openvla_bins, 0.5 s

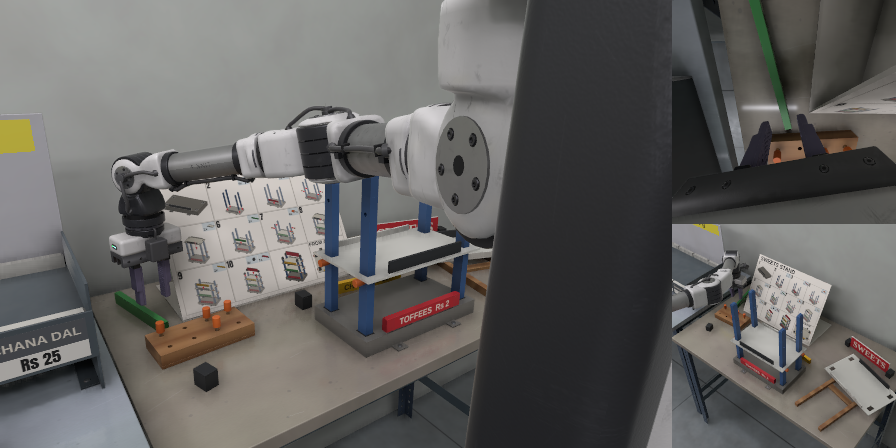R -335 127 851, -1 95 30, 66 -22 72, 36. Base. Camera 457, 1 -95 -31

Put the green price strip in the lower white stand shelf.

128 133 129 127 126 128 84 128 128 128
